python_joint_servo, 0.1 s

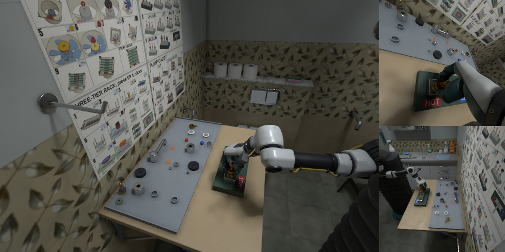R joints -6 9 103 -17 -69 47, 397 -341 85, 1 1 -100, 75 -66 0, 20, tips 15 28 124, 24 63 125, 7 64 125, -10 41 57, -22 41 51. Torso joints 448. Base. Camera 497 196 638, 9 -83 -55, -100 -8 -3
arm.servo_j([-0.110, 0.152, 1.789, -0.301, -1.205, 0.825])
arm.gripper.move(0.020)
arm.move_thumb(0.015, 0.028, 0.124)
arm.move_index(0.024, 0.063, 0.125)
arm.move_middle(0.007, 0.064, 0.125)
arm.move_ring(-0.010, 0.041, 0.057)
arm.move_little(-0.022, 0.041, 0.051)
torso.move(0.448)
base.move(0.000, 0.000, 0.000)

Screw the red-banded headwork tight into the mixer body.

arm.servo_j([-0.029, 0.061, 1.692, -0.520, -1.353, 1.120])
arm.gripper.move(0.006)
arm.move_thumb(0.016, 0.034, 0.123)
arm.move_index(0.023, 0.060, 0.124)
arm.move_middle(0.006, 0.061, 0.124)
arm.move_ring(-0.010, 0.043, 0.057)
arm.move_little(-0.021, 0.041, 0.052)
